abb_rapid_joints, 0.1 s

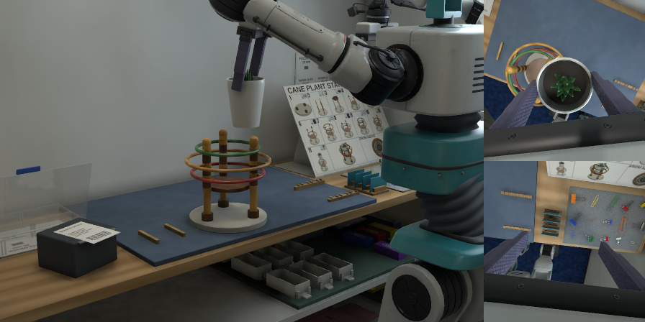R joints 117 46 -94 100 -69 102 -124, 436 -220 303, 0 0 -100, 0 -100 0, 128. L joints 133 46 -108 104 -70 95 -95, 451 242 336, 18 10 -98, 51 -86 1, 93. Torso joints 389. Base. Camera -804 1261 552, 75 -61 -25, -63 -78 0
T_ROB_R: MoveAbsJ [116.6,46.3,-93.8,100.4,-68.9,101.6,-124.3], vmax, fine, tool0;
T_ROB_R: g_MoveTo 128.0;
T_ROB_L: MoveAbsJ [133.3,46.0,-108.4,104.5,-70.4,94.9,-95.3], vmax, fine, tool0;
T_ROB_L: g_MoveTo 93.0;
Set_torso [388.7];
Set_base [0.0,0.0,0.0];

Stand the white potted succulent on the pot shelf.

T_ROB_L: MoveAbsJ [136.6,53.8,-108.7,107.1,-70.7,99.6,-98.3], vmax, fine, tool0;
T_ROB_L: g_MoveTo 83.0;
Set_base [-0.1,0.0,0.0];
